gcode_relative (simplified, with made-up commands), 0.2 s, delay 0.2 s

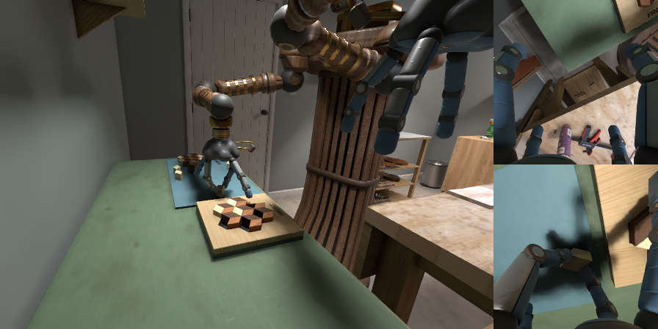R 631 -31 51, 0 0 -100, 97 23 0, 23, tips 0 -21 178, 137 0 165, 0 22 178, -138 0 164. L 633 528 334, 0 0 -100, 0 -100 0, 195, tips 0 110 179, 110 0 179, 0 -110 179, -110 0 179. Base. Camera 1018 635 377, -58 -76 -30, -80 59 4

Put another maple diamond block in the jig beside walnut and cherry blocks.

T1 G91 G1 X2.5 Y5.6 Z18.5 A0.0 B0.0 C0.0 S9.0
T1 M100 (index) -5.2 0.0 3.5
T1 M100 (ring) 4.0 0.0 2.8
